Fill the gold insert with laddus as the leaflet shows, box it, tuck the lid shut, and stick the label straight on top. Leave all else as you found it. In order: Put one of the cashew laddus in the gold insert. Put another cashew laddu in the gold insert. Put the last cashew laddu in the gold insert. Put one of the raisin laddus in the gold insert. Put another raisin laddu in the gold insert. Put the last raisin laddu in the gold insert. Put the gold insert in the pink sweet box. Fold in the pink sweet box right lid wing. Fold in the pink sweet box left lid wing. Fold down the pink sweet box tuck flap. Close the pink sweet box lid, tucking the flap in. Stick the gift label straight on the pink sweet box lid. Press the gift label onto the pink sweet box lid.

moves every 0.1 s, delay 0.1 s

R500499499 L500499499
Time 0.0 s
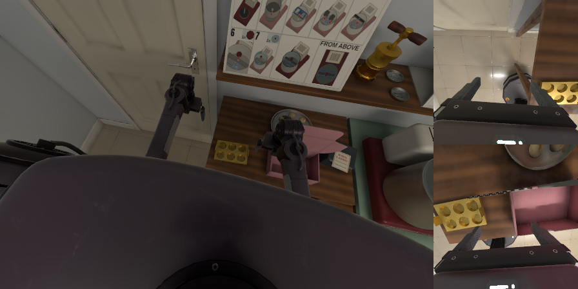C567 R557674315500600500596500473110e555622224 L468675364500600500596500473110e451620275 E516566

E490491
E465471
E436447
E417431
E418432
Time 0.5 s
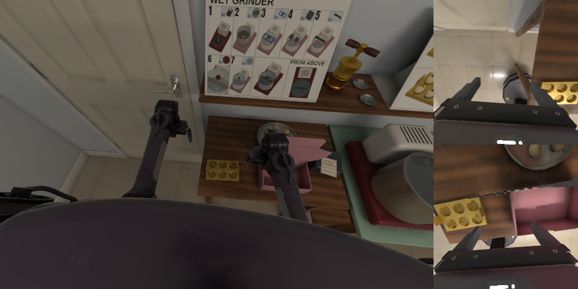C558 R543676321500600500599500490110e557625232 L447677354500600500599500490110e445622263 E506558

E440451
hold
hold
hold
hold
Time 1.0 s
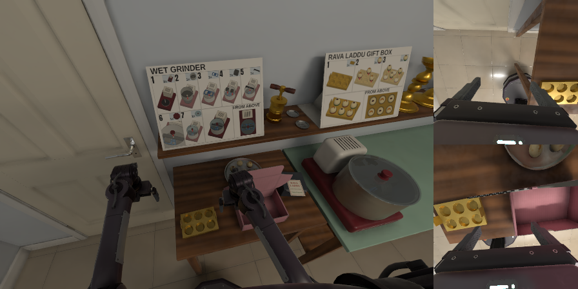C546 R519680327500600500599500515110e555628243 L418681334500600500599500515110e439626246 E491546

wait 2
R483493492503499501460 L501499499500500500460
R465486485506499501460 L501499499500500500460
R459483483507499501460 L500499499500500500460
R460483484507499501500
R460483484506499502460 L500499499500500500460
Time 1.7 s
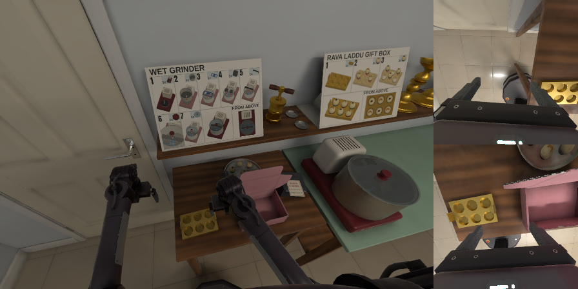C546 R507675322499600507599500517096e559628243 L418681334500600500599500515104e439626246 E491546

R460484484506498502460 L501499499500500500460
R460484483507498502460
R463484484506499502472
R478490490503499501500
R493496496
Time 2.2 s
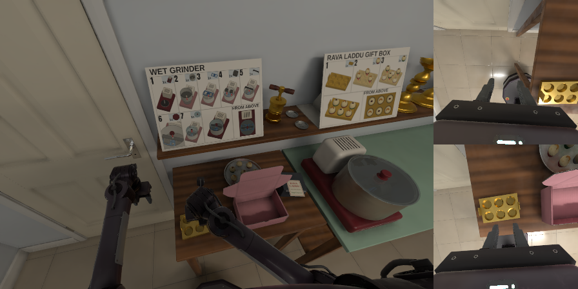C546 R485666313496598520598500519025e562627253 L418681334500600500599500515050e439626246 E491546

R500499498500500501500
L501499499
hold
hold
hold
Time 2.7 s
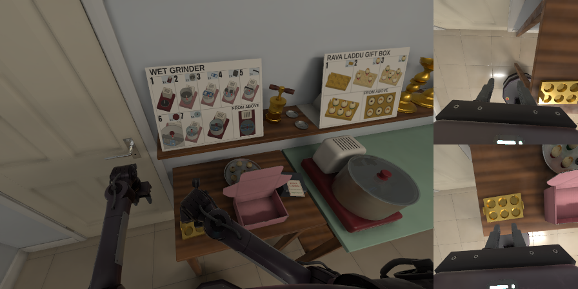C546 R483665312496598520598500519025e561627254 L418681334500600500599500515050e439626246 E491546

R501499499 L501499498
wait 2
R501499499
hold
L499499499501500501500
L491501499502500502500
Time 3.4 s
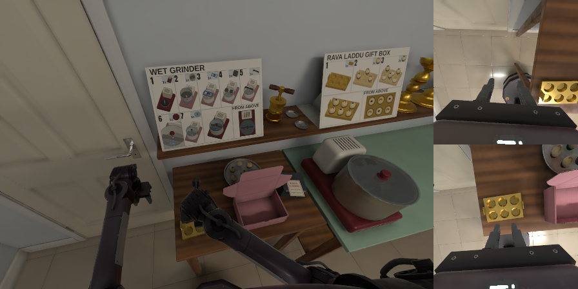C546 R483665312496598520598500519025e561627254 L418681334500600500599500515050e439626245 E491546

L476504498505499505500
L461505496508499508500
L450504495511499510500e475501482
L443501494514500511500e468499477
L442496492516502509500e466496473
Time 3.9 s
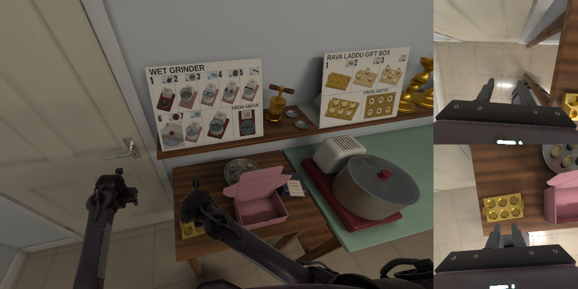C546 R483665312496598520598500519025e561627254 L398683333486598514598511517050e432626239 E491546

L446491489516505507500e464492471
L455486487515507504500e462488470
L468482484514509500500e463485471
L480480481511510496500e466483473
L490481478507510494500e469481478
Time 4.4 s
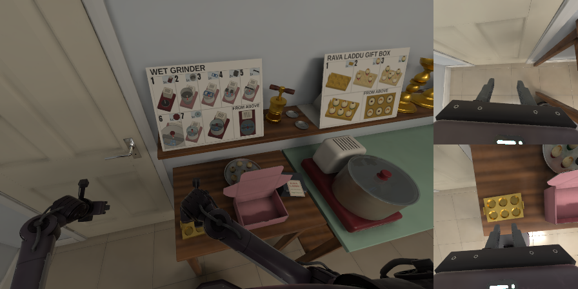C546 R483665312496598520598500519025e562627254 L374677326483589542598515509050e413621222 E491546

L498482477503509492500e473481482
L503485477501508492500e478483487
L505488481499506493500e484486491
L504492487499504495500e489491497
Le494496500
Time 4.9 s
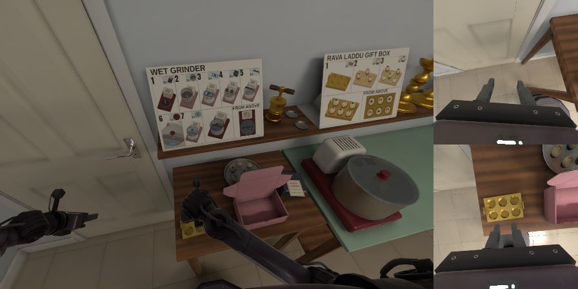C546 R484665313496598520598500519025e562627254 L373669315501588547600501495050e400612212 E491546

L502499498
hold
hold
hold
B500497500
B500490500
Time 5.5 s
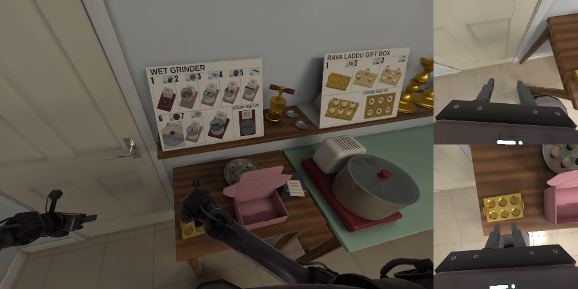C546 R483665313496598520598500519025e562627254 L373668314503588547600500494050e398611211 E491546

B501481501
B501471501
B501462501
B501454501
B502447501
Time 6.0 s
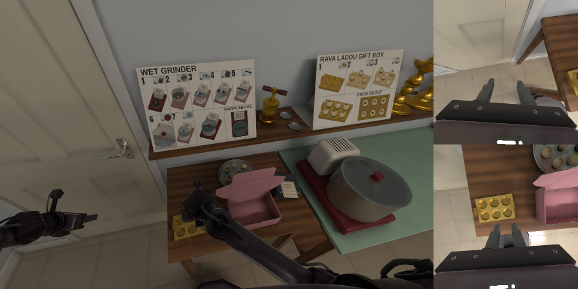C546 R485665313496598520598500519025e564627254 L375668314503588547600500494050e400611211 E491546

B502442502
B502438502
B502435502
B503433502
B503434502
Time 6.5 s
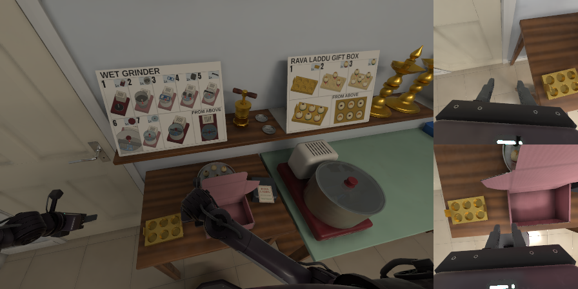C546 R484665313496598520598500519025e562627254 L374668314503588547600500494050e399611211 E491546

B502436502
B502438502
B502442502
B501448501
B501455501
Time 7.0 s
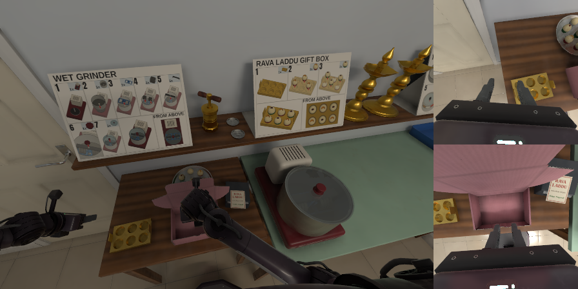C546 R483665312496598520598500520025e561627254 L373668314502588547600500494050e398611211 E491546

B501462501
B501470501
B501480501
B501490501
hold
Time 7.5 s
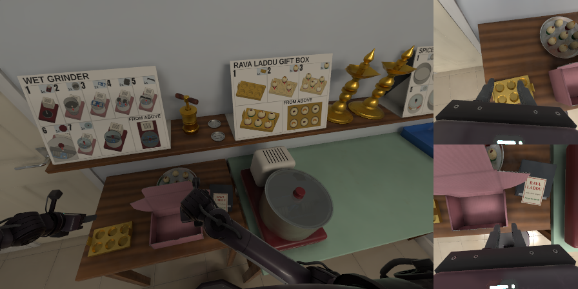C546 R483665312495598520598501520025e560627254 L373668314502588547600500495050e397611211 E491546

hold
hold
hold
hold
hold
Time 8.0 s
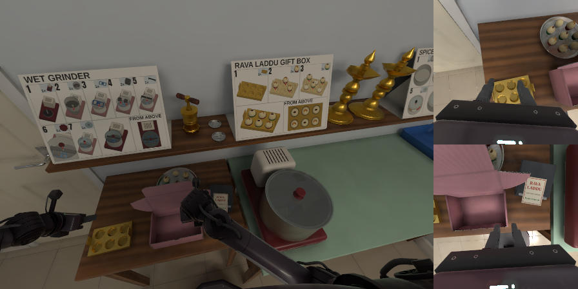C546 R484665313496598520598500519025e562627254 L374669314503588547600500494050e399611211 E491546

hold
hold
hold
hold
R502502499 L502501499
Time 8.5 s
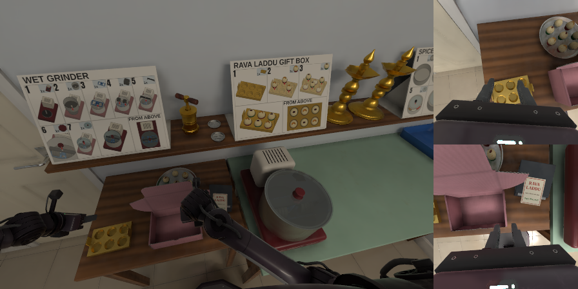C546 R483665313496598520598500519025e562627254 L373668314503588547600500494050e398611211 E491546

R502508499e499509500 L502508499e500509501
R502516499e498518501 L502516499e499518502
R501520499e498522501 L501519499e499521502
R500518500e498520501 L500517500e499520502
R501513500e498515501 L501513499e499515502
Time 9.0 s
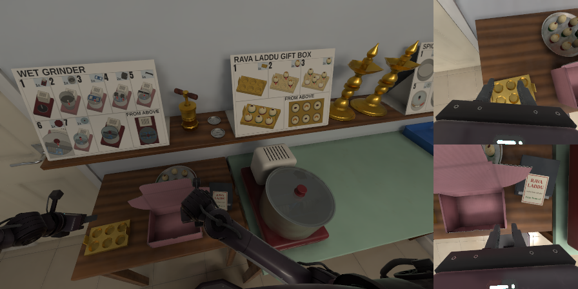C546 R484665313496598520598500519025e562627254 L374669314503588547600500494050e398611211 E491546

R501505499
hold
hold
hold
hold
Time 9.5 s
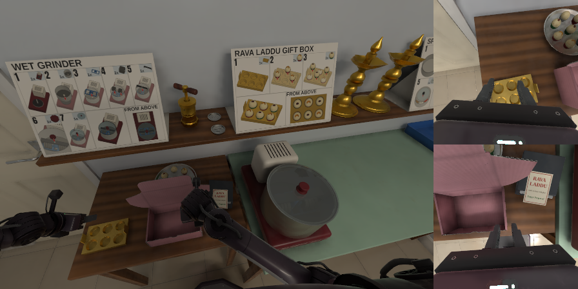C546 R483665313496598520598500519025e562627254 L374668314502588547600500494050e398611211 E491546

R500518501
R498536502
R499536502
R500529503
R501524504
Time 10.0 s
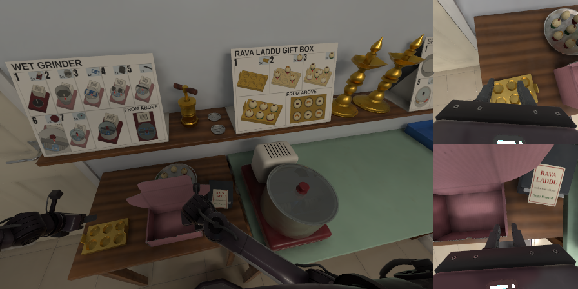C546 R483677314496598520598500519025e561628253 L374668314503588547600500494050e398611211 E491546

R500519503
R500510501
hold
hold
hold
hold
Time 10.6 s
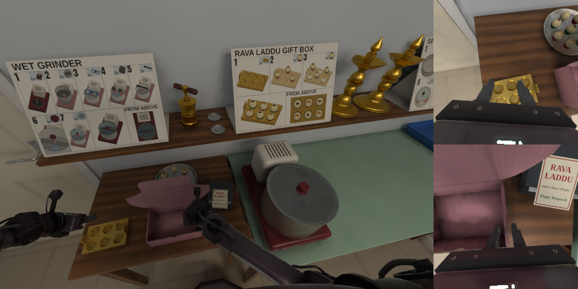C546 R482685315496598520598500519025e559628252 L374668314503588547600500494050e398611211 E491546

R501500499500501500475
hold
R501499499
hold
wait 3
Re502500505
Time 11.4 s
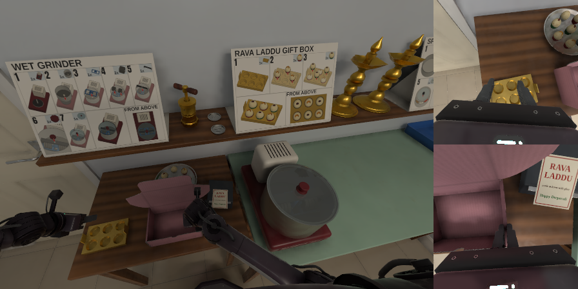C546 R482685315496598520598500519006e559628252 L374668314503588547600500494050e398611211 E491546

hold
Re502499506
hold
Re501498508
R501500498
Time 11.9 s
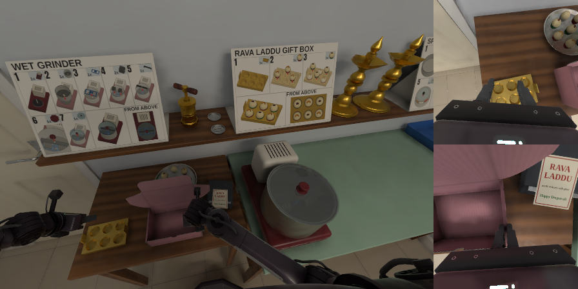C546 R482685315496598520598500519006e561627255 L374668314503588547600500494050e398611211 E491546

R500499488500506500500
R498498474500514500500
R497498468500517500500
R495499468500518500500
R492499469500518500500
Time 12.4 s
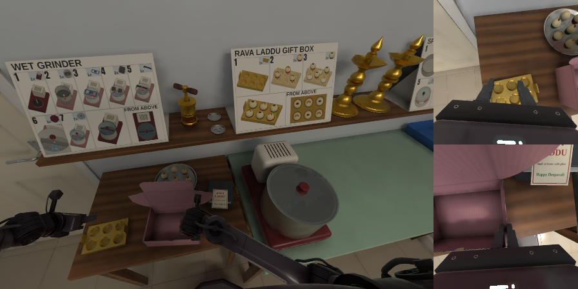C546 R481685306500598521600500501006e563627256 L374668314503588547600500494050e398611211 E491546

R492499471500518500500
R492500472500518501500
R492500474500518501500
R492499476500518500500
R492499478500518500500
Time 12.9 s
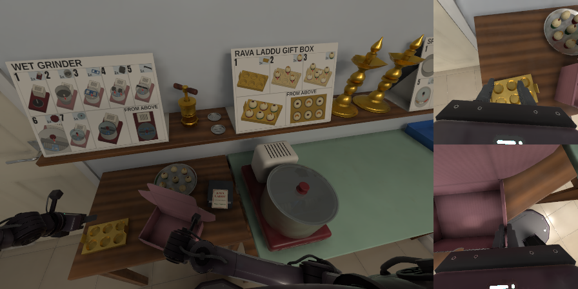C546 R477685290507598520594500466006e561627258 L374668314503588547600500494050e398611211 E491546

R492499481500518500500
R493499484500518500500
R493499487500518501500
R493500489500517501500e488501495
R494500491500518500500
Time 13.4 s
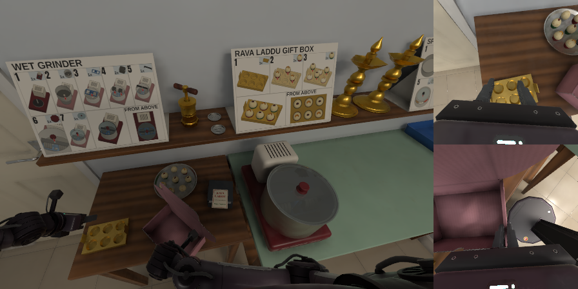C546 R472685281513598516576500435006e554627259 L374668314503588547600500494050e399611211 E491546

R495499494500518500500
R495499498500518500500
R495499501500518500500
R496499503500518500500
R497500503500518500500
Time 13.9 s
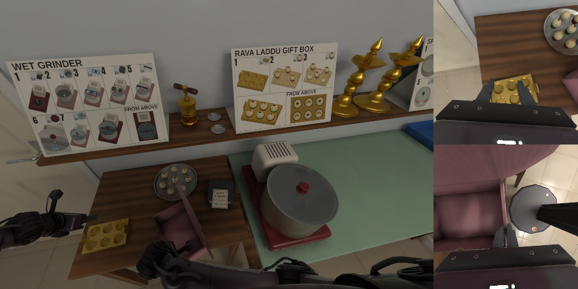C546 R468685279518598510549500413006e547627257 L374668314503588547600500494050e399611211 E491546

R497500504501518500500
R498500504501517500500
R498500502500512501500
hold
hold
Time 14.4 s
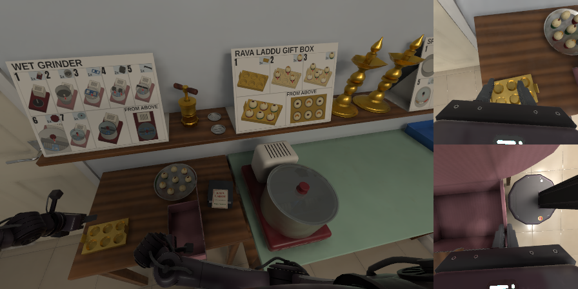C546 R466685281520598504519500402006e542626257 L374668314503588547600500494050e399611211 E491546

L520504511500498500500
L538509523500497500500
L544511528500496500500
R502499500500500500500 L545511528500496500500
L545510527500496501500
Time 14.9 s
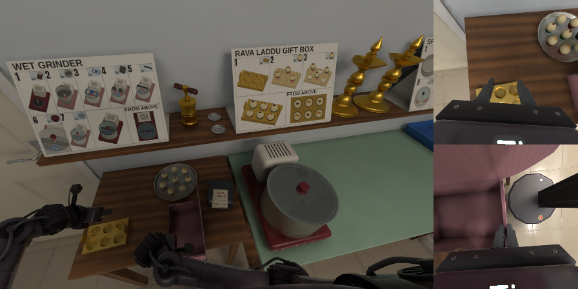C546 R466685281520598504519500402006e542626257 L387672323501588547600500499050e403615216 E491546

L544510526501496501500
L544511526501496500500
L544511526500496500500
L544510527500497500500
L544511527500497500500
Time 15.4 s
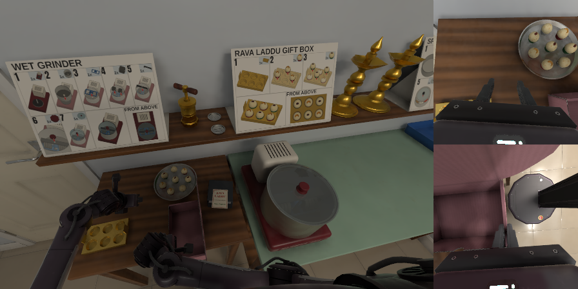C546 R466685281520598504519500402006e542626257 L411679338497588547600500506050e412621226 E491546

L544511526501496500500
L544510526501496500500
L544510526500496500500
L540509524500496500500
L525505514
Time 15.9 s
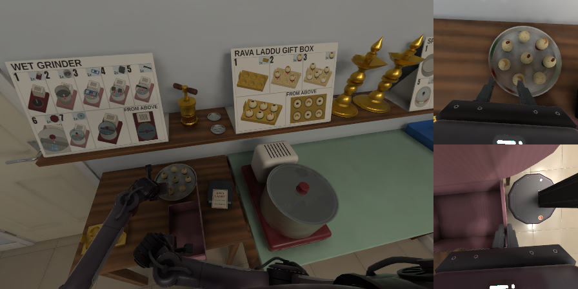C546 R466685281520598504519500402006e541626257 L435685353494589546599500514050e420623241 E491546

hold
L501499499
L500499498
L501500499
L501508500
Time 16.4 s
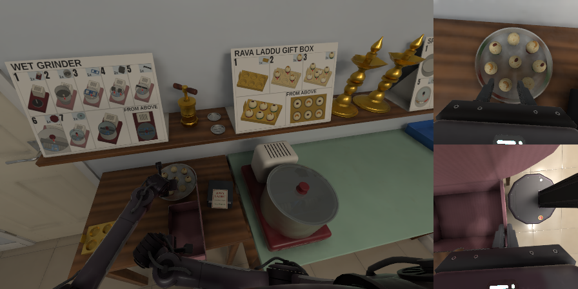C546 R466685281521598504519500402006e541626257 L441687357493588546599500515050e423623246 E491546

L502516500
L502518500
L501516500
L501510499
hold
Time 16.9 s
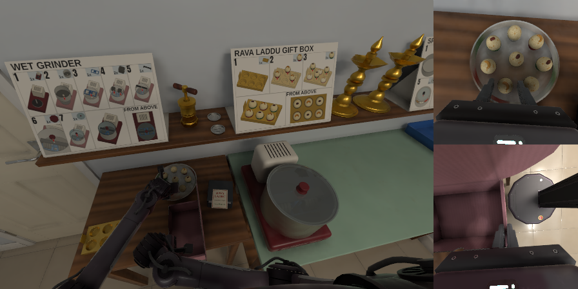C546 R466685281520598504519500402006e541626257 L441695357493588546599500515050e424622247 E491546

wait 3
L501499499500500500497
L501499499500500500496
hold
hold
L501499499500500500497
